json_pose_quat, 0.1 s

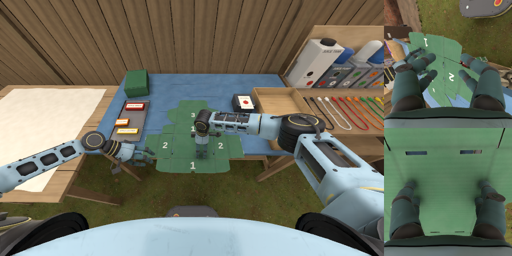R 459 -47 815, 0 0 -100, -100 2 0, 112, tips 19 -67 131, 19 65 132, -19 65 132, -19 -67 131. L 350 206 885, 0 -67 -74, 1 74 -67, 43, tips 19 30 131, 19 -30 131, -19 -30 131, -19 29 131. Base. Head 0 54. Camera 126 2 1445, 58 0 -81, 0 -100 0
{"right": {"position": [0.459, -0.047, 0.815], "rotation": [0.001, -0.701, 0.713, 0.001], "gripper": 0.112, "thumb": [0.019, -0.067, 0.131], "index": [0.019, 0.065, 0.132], "middle": [-0.019, 0.065, 0.132], "ring": [-0.019, -0.067, 0.131]}, "left": {"position": [0.350, 0.206, 0.885], "rotation": [0.002, 0.004, 0.934, -0.357], "gripper": 0.043, "thumb": [0.019, 0.030, 0.131], "index": [0.019, -0.030, 0.131], "middle": [-0.019, -0.030, 0.131], "ring": [-0.019, 0.029, 0.131]}, "base": [0.000, 0.000, 0.000], "head": [0.001, 0.948]}

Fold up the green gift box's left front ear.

{"right": {"position": [0.456, -0.048, 0.811], "rotation": [0.001, -0.698, 0.716, -0.001], "thumb": [0.019, -0.066, 0.131], "middle": [-0.019, 0.068, 0.131], "ring": [-0.019, -0.068, 0.130]}, "left": {"thumb": [0.019, 0.030, 0.130], "ring": [-0.019, 0.030, 0.131]}, "head": [0.002, 0.947]}
